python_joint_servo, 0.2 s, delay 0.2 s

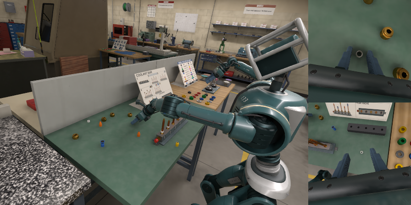R joints 74 101 -50 119 -77 71 2, 400 -404 264, 58 21 -79, 35 -94 1, 50. L joints 92 11 -119 64 -120 52 84, 682 95 17, 64 11 -76, 17 -99 0, 36. Torso joints 374. Base. Camera 116 829 586, 46 -78 -42, -83 -54 10
right.servo_j([1.289, 1.760, -0.868, 2.085, -1.336, 1.247, 0.031])
right.gripper.move(0.050)
left.servo_j([1.598, 0.184, -2.080, 1.122, -2.100, 0.907, 1.473])
left.gripper.move(0.036)
torso.move(0.374)
base.move(0.000, 0.000, 0.000)

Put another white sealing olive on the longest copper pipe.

left.gripper.move(0.000)
